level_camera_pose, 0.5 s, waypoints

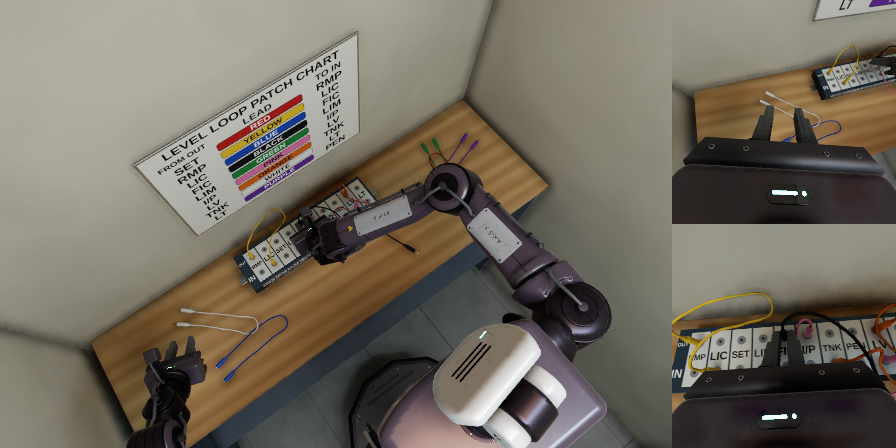R -160 1232 499, -41 70 59, 82 0 58, 9. L -399 1083 157, -19 70 69, 96 0 26, 29. Base. Camera 1319, -5 93 38, 100 5 0
R460808375459570559582500558009 L400771289481570569596500526029 B500500500

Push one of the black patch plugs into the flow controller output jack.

R459811377459570559582500558000
